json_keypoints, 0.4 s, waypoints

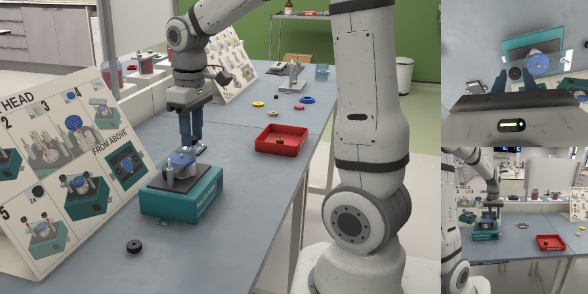R 428 -169 132, 0 -1 -100, 19 98 -1, 35. Camera 103 647 484, 28 -88 -39, -95 -30 -1
{"arm": {"points": [428.2, -168.7, 251.8, 422.7, -196.3, 132.0, 433.2, -142.6, 131.7]}}

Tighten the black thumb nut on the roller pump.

{"arm": {"points": [428.8, -167.7, 251.7, 442.9, -191.7, 131.8, 413.3, -145.6, 131.6]}}
